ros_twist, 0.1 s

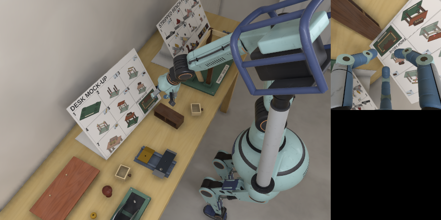R 418 86 181, 43 -7 -90, 90 13 42, 38, tips 0 -27 147, 23 13 146, -24 14 146. Base. Camera 15 799 1167, 28 -52 -80, -88 -47 1

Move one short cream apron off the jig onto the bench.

twist: {linear: {x: -0.029, y: -0.131, z: 0.000}, angular: {x: -0.48, y: 0.12, z: 0.52}}
gripper: {position: 0.039}
thumb: {thumb_x: 0.000, thumb_y: 0.000, thumb_z: 0.000}
index: {index_x: 0.000, index_y: 0.000, index_z: 0.000}
middle: {middle_x: 0.000, middle_y: 0.000, middle_z: 0.000}
cmd_vel: {linear: {x: 0.000, y: 0.000}, angular: {z: 0.00}}
